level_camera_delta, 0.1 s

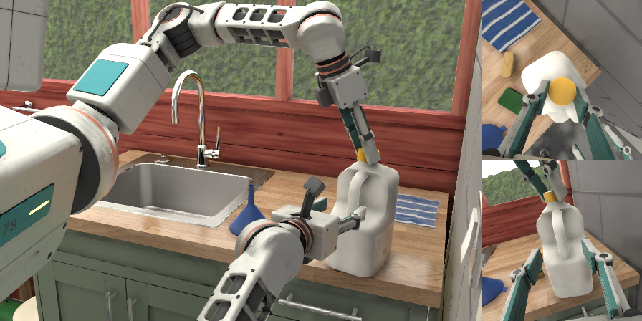R 186 379 870, 55 10 83, 83 0 -55, 65. L 255 295 980, 41 91 9, 20 0 -98, 42. Camera 543, 0 31 95, 100 -1 0

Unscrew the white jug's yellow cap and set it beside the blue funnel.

R502499503500500500493 L498497500500500500490
